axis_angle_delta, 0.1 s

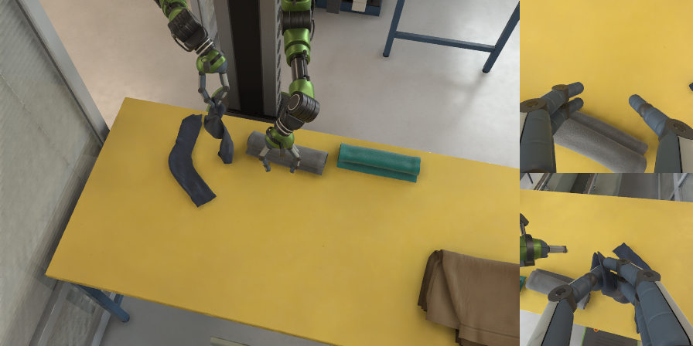R 484 57 1106, 66 17 -73, 26 -97 0, 0, tips 0 -7 147, 12 5 148, -12 5 148. L 564 280 923, 36 10 -93, 26 -97 0, 60, tips 0 39 146, 12 -38 147, -12 -38 147. Base. Camera 1323 444 2328, -45 -14 -88, -24 97 -3

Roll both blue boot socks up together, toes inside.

right position: 0.0 0.2 2.4; rotation: 0.08 -0.20 0.98 7.0; gripper: 0.0; thumb: 0.0 2.0 -1.0; index: 0.0 -1.5 -0.8; middle: 0.0 -1.7 -0.8
left position: 0.0 0.0 0.0; thumb: 0.0 0.0 0.0; index: 0.0 0.0 0.0; middle: 0.0 0.0 0.0
base: 0.0 0.0 0.0
